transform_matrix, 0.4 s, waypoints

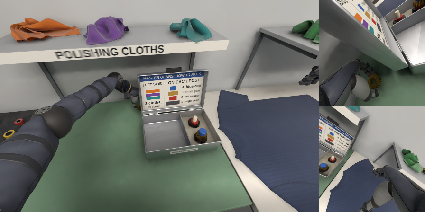R 429 -435 338, 0 0 -100, 100 0 0, 96, tips 15 -12 123, 21 106 124, 4 106 125, -13 107 122, -28 104 102. L 714 103 27, 0 0 -100, -48 88 0, 39, tips 15 -19 124, 24 -73 125, 6 -74 125, -10 -41 58, -21 -40 52. Head 0 43. Camera 134 -1 568, 73 0 -68, 0 -100 0
right matrix: 0.001 1.000 -0.001 0.429 1.000 -0.001 0.001 -0.435 0.001 -0.001 -1.000 0.338; gripper: 0.096; thumb: 0.015 -0.012 0.123; index: 0.021 0.106 0.124; middle: 0.004 0.106 0.125; ring: -0.013 0.107 0.122; little: -0.028 0.104 0.102
left matrix: -0.876 -0.483 0.003 0.714 -0.483 0.876 0.002 0.103 -0.004 0.001 -1.000 0.027; gripper: 0.039; thumb: 0.015 -0.019 0.124; index: 0.024 -0.073 0.125; middle: 0.006 -0.074 0.125; ring: -0.010 -0.041 0.058; little: -0.021 -0.040 0.052
head: 0.000 0.750

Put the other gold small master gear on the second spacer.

right matrix: 0.001 1.000 0.000 0.428 1.000 -0.001 0.001 -0.435 0.001 0.000 -1.000 0.338
left matrix: -0.857 -0.516 0.003 0.697 -0.516 0.857 0.004 0.152 -0.004 0.002 -1.000 0.052; gripper: 0.025; thumb: 0.016 -0.037 0.121; index: 0.023 -0.065 0.124; middle: 0.005 -0.065 0.123; ring: -0.010 -0.042 0.056
